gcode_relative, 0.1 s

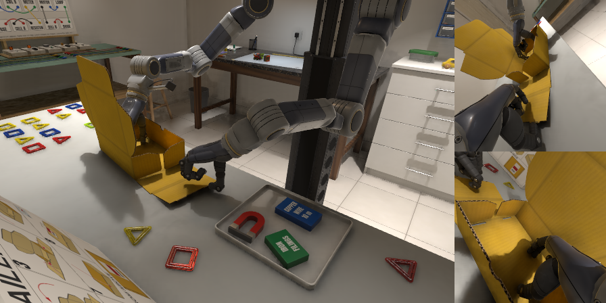R 598 -217 816, 0 1 -100, 93 38 0, 63, tips 14 5 124, 24 84 125, 7 82 124, -10 41 65, -21 39 58. L 588 61 810, 23 -8 -97, -37 92 -16, 27, tips 17 -18 106, 16 -78 108, 6 -44 74, -10 -40 66, -22 -39 60. Base. Camera 961 499 1209, -64 -60 -47, -69 72 3

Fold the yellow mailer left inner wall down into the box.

T1 G91 G1 X0.0 Y0.0 Z0.0 A0.0 B0.0 C0.0 S60.8
T2 G91 G1 X-0.1 Y-2.9 Z-0.1 A-0.4 B-0.2 C0.1 S28.2
